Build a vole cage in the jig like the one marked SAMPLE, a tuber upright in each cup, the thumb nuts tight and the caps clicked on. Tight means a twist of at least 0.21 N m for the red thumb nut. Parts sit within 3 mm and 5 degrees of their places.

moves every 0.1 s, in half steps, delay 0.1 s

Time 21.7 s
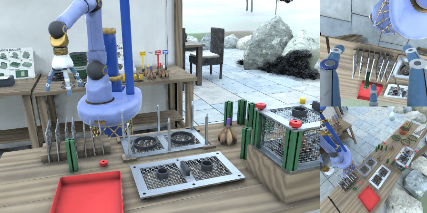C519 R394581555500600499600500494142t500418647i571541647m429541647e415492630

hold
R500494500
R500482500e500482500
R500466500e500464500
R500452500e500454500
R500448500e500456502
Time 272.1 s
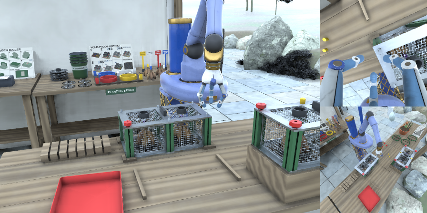C519 R555598540499600500417499555052t500466647i529517647m471517647e561484603

R593524543500412498500
R595526545500412498500
R595528545500412500500
R595528543502412500500
R595528543502412498500
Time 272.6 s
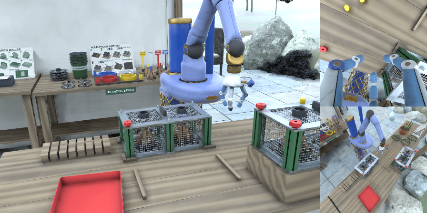C519 R580605552499600499402499478052t500466647i529517647m471517647e566483606

R592526541502412498500
R593526543500412498500
R595528543500412498500
R595528543502412498500
R593528543502414500500
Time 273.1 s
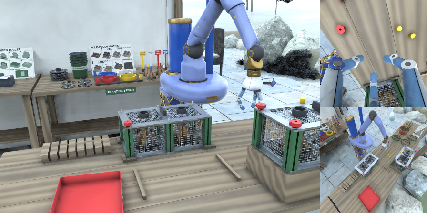C519 R605612563500600500449499414052t500466647i529517647m471517647e574487605

R593530543500412500500
R595530543500412498500
R595530543502412498500e538536482
R592530541502414498500e538540482
R590532540500416498500e543544486
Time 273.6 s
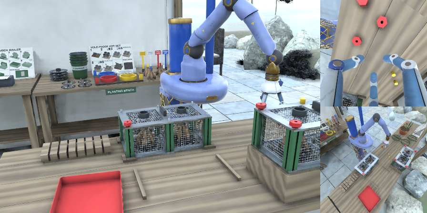C519 R630620575499600500527500404052t500466647i529517647m471517647e585495602

R584532540500420498500
R565528532500436498500
R544522522500454498500
R521512510500474498500
R508504503
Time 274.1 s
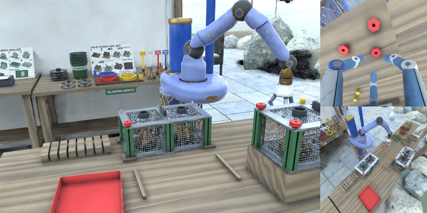C519 R649628584500600500579500439052t500466647i529517647m471517647e595506599

R500500500500500500500
hold
hold
R500518502500498500500
R501536506500496500500
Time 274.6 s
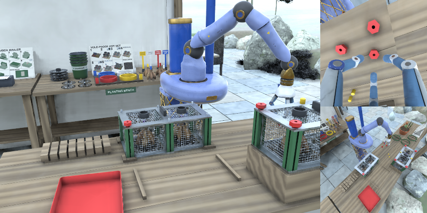C519 R650628584500600500582500442052t500466647i529517647m471517647e596507599

R501546508500494500500
R501544508
R500538504
R500532502
R500518500
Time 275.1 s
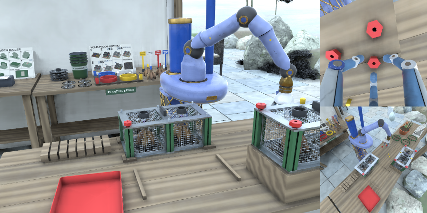C519 R650639586500600500583501445052t500466647i529517647m471517647e600513598

hold
hold
Rt500503500i497498500m503498500
Rt500509500i492496500m507495500
Rt500513500i489494500m511494500
Rt500513500i489494500m511494500
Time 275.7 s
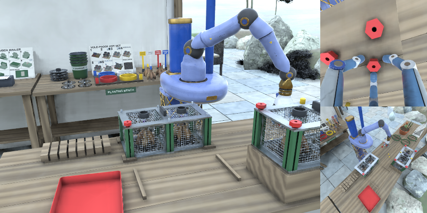C519 R650641586500600500583500445046t500469647i527516647m473516647e601515597

R500500500500498500500t500507497i490494496m509495496
Rt500502500i498499500m502499500
Rt500507497i492495496m508495496
Rt500515494i483491492m517491492
Rt500523488i472484482m527484482
